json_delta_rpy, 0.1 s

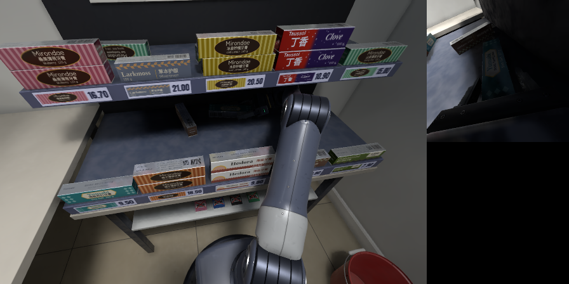R 649 -92 20, 20 88 -44, 97 -23 -1, 76. Base. Head -10 46. Camera 21 139 493, 69 -12 -72, -17 -99 0

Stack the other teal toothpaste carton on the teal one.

{"arm": {"grip": 0.33}}
